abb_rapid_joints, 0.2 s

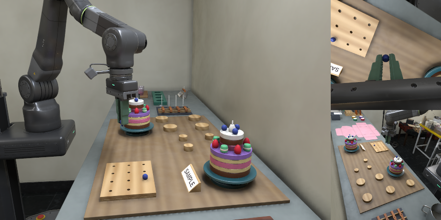R joints 42 37 77 0 66 -70, 412 -403 138, 0 0 -100, -47 88 0, 12. Torso joints 449. Base. Camera 423 -1140 357, 15 96 -25, 99 -16 0
MoveAbsJ [41.8,37.1,76.5,-0.1,66.3,-70.0], vmax, fine, tool0;
g_MoveTo 12.5;
Set_torso [449.1];
Set_base [0.0,0.0,0.0];

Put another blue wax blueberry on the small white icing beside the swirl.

MoveAbsJ [37.0,33.3,80.0,0.2,66.9,-65.3], vmax, fine, tool0;
g_MoveTo 8.6;
Set_base [0.0,0.2,0.0];
